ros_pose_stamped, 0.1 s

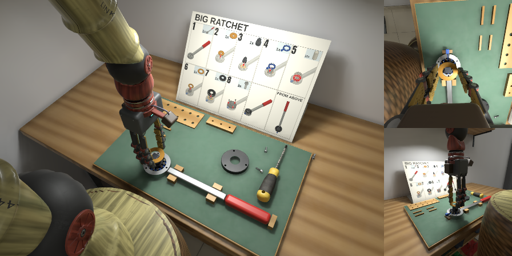R 324 74 90, -1 -1 -100, 100 -5 -1, 50. Camera 18 -244 654, 56 35 -75, 47 -88 -6
pose: {position: {x: 0.3235, y: 0.0745, z: 0.0895}, orientation: {x: -0.724, y: -0.689, z: 0.005, w: 0.000}}
gripper: {position: 0.0502}

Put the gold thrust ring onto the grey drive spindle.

pose: {position: {x: 0.3232, y: 0.0753, z: 0.0897}, orientation: {x: -0.724, y: -0.689, z: 0.010, w: -0.004}}
gripper: {position: 0.0446}
